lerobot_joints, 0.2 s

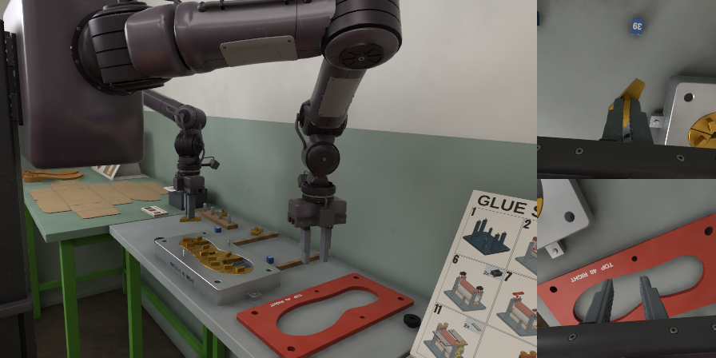R joints 102 51 -124 110 -65 -1 75, 429 -245 95, 0 0 -100, 95 -32 0, 31. L joints 90 58 -114 116 -68 -10 -37, 389 244 72, 0 -1 -100, -4 -100 1, 7. Torso joints 820. Base. Camera -118 -775 399, 61 77 -19, 79 -61 3
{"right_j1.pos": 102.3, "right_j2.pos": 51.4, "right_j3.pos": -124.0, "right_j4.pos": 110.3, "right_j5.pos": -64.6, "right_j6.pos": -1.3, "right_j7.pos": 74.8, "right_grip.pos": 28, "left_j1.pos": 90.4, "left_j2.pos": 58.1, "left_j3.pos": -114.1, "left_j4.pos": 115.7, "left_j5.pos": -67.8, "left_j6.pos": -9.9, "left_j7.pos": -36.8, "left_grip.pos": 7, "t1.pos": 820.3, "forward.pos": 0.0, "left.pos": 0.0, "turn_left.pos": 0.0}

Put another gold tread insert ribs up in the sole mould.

{"right_j1.pos": 102.4, "right_j2.pos": 51.5, "right_j3.pos": -124.0, "right_j4.pos": 110.4, "right_j5.pos": -64.6, "right_j6.pos": -1.3, "right_j7.pos": 74.8, "right_grip.pos": 28, "left_j1.pos": 88.6, "left_j2.pos": 49.0, "left_j3.pos": -110.5, "left_j4.pos": 117.4, "left_j5.pos": -70.7, "left_j6.pos": -10.6, "left_j7.pos": -20.4, "left_grip.pos": 0, "t1.pos": 820.3, "forward.pos": 0.1, "left.pos": -0.1, "turn_left.pos": 0.0}
